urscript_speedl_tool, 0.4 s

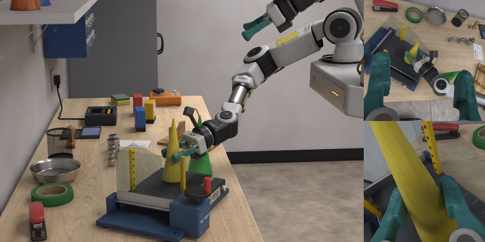R -31 512 1490, -79 26 -56, -58 0 82, 35. L 160 179 1441, -81 56 17, 13 -10 99, 72. Camera 645, 0 27 96, 100 1 0

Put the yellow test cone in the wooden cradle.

speedl(in_tool([0.153, 0.035, -0.104, -0.14, -0.30, 0.26]), a=5) # right
rq_move(255) # right
speedl(in_tool([0.000, 0.000, 0.000, 0.00, 0.00, 0.00]), a=5) # left
rq_move(0) # left
